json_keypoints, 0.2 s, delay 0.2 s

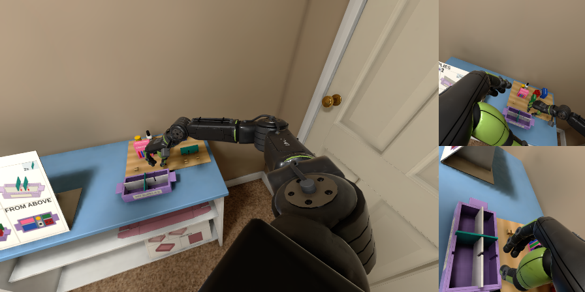R 586 -280 867, 8 7 -99, 87 48 11, 18, tips 15 30 124, 24 63 125, 7 64 126, -10 40 63, -22 39 57. L 440 81 1376, -12 -77 -62, -99 7 11, 96, tips 15 12 123, 21 -106 124, 4 -106 125, -13 -107 122, -28 -104 102. Base. Head -50 43. Camera 77 -65 1417, 47 -57 -68, -77 -64 0
{"right": {"points": [575.6, -288.8, 986.0, 569.0, -289.1, 864.6, 602.4, -270.6, 868.9], "thumb": [15.3, 30.0, 124.2], "index": [23.7, 63.4, 125.5], "middle": [6.8, 63.6, 125.6], "ring": [-10.0, 40.0, 62.6], "little": [-21.7, 38.8, 57.2]}, "left": {"points": [454.9, 174.4, 1450.4, 382.7, 85.5, 1382.2, 497.7, 77.5, 1369.6], "thumb": [15.0, 12.0, 123.1], "index": [21.1, -105.6, 124.2], "middle": [4.0, -106.2, 125.3], "ring": [-12.6, -106.9, 121.5], "little": [-28.2, -104.4, 102.2]}, "base": [0.0, 0.0, 0.000], "head": [-0.878, 0.743]}

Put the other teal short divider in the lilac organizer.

{"right": {"points": [575.6, -373.6, 990.0, 569.6, -362.8, 869.1, 607.8, -360.3, 873.5], "thumb": [15.3, 30.2, 124.2], "index": [23.6, 63.2, 125.5], "middle": [6.8, 63.5, 125.5], "ring": [-10.0, 40.1, 65.9], "little": [-21.6, 38.7, 59.9]}, "left": {"points": [455.0, 174.5, 1450.3, 382.8, 85.6, 1382.1, 497.8, 77.5, 1369.5]}, "base": [-0.1, 0.0, 0.000]}
